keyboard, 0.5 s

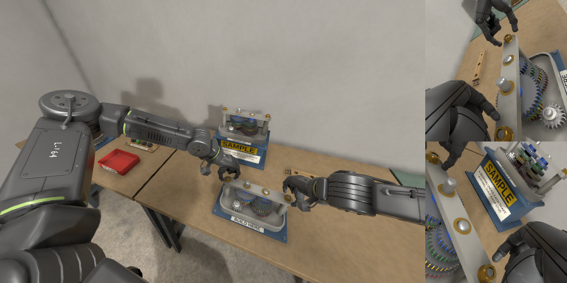R 252 433 255, 0 100 1, -12 -1 99, 23, tips 13 15 104, 13 63 105, 6 36 61, -8 34 53, -18 33 47. L 60 433 331, 1 100 0, -99 1 -15, 22, tips 13 -15 105, 13 -63 106, 5 -36 62, -8 -34 56, -18 -32 50. Base. Camera 577, 0 62 79, 100 0 0

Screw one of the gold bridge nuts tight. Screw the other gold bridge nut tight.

R> a1 w1 x1 ring 0 0 1 little 0 -1 2 L> a1
